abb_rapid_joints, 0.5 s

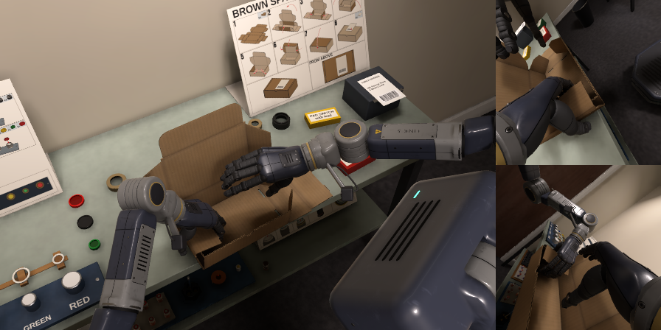R joints 53 96 -106 97 1 27 70, 508 -44 936, 35 52 -78, 5 82 57, 96, tips 15 -13 123, 21 105 124, 4 106 125, -13 106 122, -28 104 102. L joints 28 63 -61 76 79 -90 -51, 511 84 827, 0 12 -99, 0 99 12, 63, tips 15 -8 124, 21 -85 125, 4 -86 125, -13 -86 121, -27 -89 109. Torso joints 467. Base. Camera -47 258 1758, 57 -31 -76, -50 -87 -2
T_ROB_R: MoveAbsJ [52.7,96.1,-106.0,97.1,0.9,27.2,69.6], vmax, fine, tool0;
T_ROB_R: g_MoveTo 96.0;
T_ROB_R: Set_thumb [15.2,-12.7,122.8];
T_ROB_R: Set_index [21.0,105.4,124.3];
T_ROB_R: Set_middle [4.5,106.1,125.1];
T_ROB_R: Set_ring [-12.8,106.5,121.9];
T_ROB_R: Set_little [-27.7,104.5,102.1];
T_ROB_L: MoveAbsJ [28.0,63.3,-61.4,76.3,79.4,-89.5,-50.7], vmax, fine, tool0;
T_ROB_L: g_MoveTo 62.9;
T_ROB_L: Set_thumb [15.0,-7.8,124.5];
T_ROB_L: Set_index [21.0,-85.4,125.2];
T_ROB_L: Set_middle [4.5,-86.0,125.0];
T_ROB_L: Set_ring [-12.7,-86.5,121.2];
T_ROB_L: Set_little [-27.2,-89.2,109.1];
Set_torso [467.3];
Set_base [0.0,0.0,0.0];

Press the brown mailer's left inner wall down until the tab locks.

T_ROB_R: MoveAbsJ [52.6,96.1,-106.0,97.0,0.9,27.2,69.6], vmax, fine, tool0;
T_ROB_R: g_MoveTo 95.8;
T_ROB_R: Set_thumb [15.9,-12.7,122.8];
T_ROB_R: Set_index [20.9,105.1,124.3];
T_ROB_R: Set_middle [4.5,106.3,125.1];
T_ROB_R: Set_ring [-12.8,106.6,121.8];
T_ROB_R: Set_little [-27.7,104.7,102.2];
T_ROB_L: MoveAbsJ [27.6,63.2,-61.9,76.5,78.3,-89.1,-49.9], vmax, fine, tool0;
T_ROB_L: g_MoveTo 62.1;
T_ROB_L: Set_thumb [15.0,-8.5,124.5];
T_ROB_L: Set_index [21.1,-85.8,125.3];
T_ROB_L: Set_middle [4.4,-86.5,124.9];
T_ROB_L: Set_ring [-12.7,-86.3,121.2];
T_ROB_L: Set_little [-27.5,-86.7,109.5];
